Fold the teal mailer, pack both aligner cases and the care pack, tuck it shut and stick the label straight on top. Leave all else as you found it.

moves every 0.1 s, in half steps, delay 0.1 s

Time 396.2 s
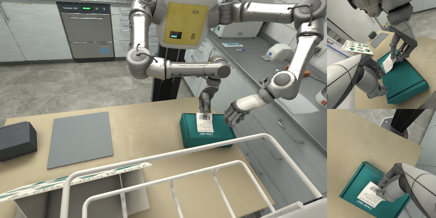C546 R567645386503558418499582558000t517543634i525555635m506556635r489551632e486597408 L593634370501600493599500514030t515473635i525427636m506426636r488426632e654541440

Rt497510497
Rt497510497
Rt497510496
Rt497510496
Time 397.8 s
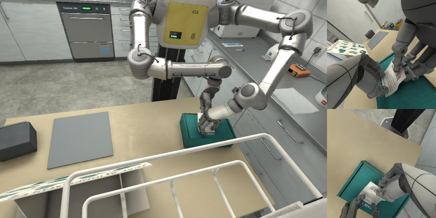C546 R568645386504558418498582558000t517543634i525556635m506556635r489551632e488597408 L569649368501600493599500513030t515473635i525427635m506426636r488426632e639550428

Rt497508497i499496498m500497499 L499516505
Rt499503499i499498499m500499500 Lt500499499
Rt500499500i500499500m500501500
Ri500501500r500501500
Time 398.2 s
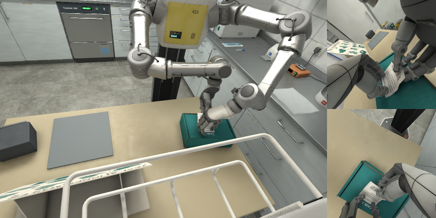C546 R568645386504558418498582558000t517543634i525556635m506557636r489551632e488597408 L568649369500600493599501513030t515473634i525428635m506426636r488426632e640552428

Rt500499500r500502500 L502514503i500497501
Rt500499500i500501500m500501500
Rt500497500i500503500m500503500r500503500 Lt500498500
Rt499494500i500508500m500508500r500508500 Lt500498500
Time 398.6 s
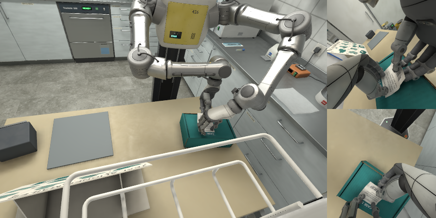C546 R568645386504558418498582558000t517542634i525558636m506558636r489553632e488597408 L568649369500600493599501513030t515473634i524428635m506426636r488426632e640552428

Rt498491500i501515500m500510500r500511500 Li501497501
Ri500513499r500515500 Lt500498500
Ri499510498m500504499r500510500 Li501497501
Ri499505499m500501499
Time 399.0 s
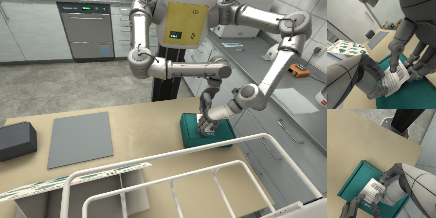C546 R568646386504558418498582558022t516533634i525572635m506569636r489566631e488597408 L568649369500600493599501513029t515472634i525427635m506426636r488426632e640552428

Ri500498501 Lt500498500i501497501
Ri500495501
hold
Ri500497500
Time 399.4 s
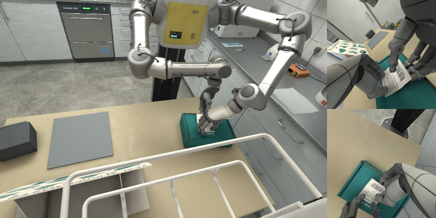C546 R568645386504558418498582558022t515532634i525571635m506570635r489569631e488597408 L569649369500600493599501513029t515472634i525427635m506426636r488426632e640552428

R498498501m500499500
Li500497501
hold
hold
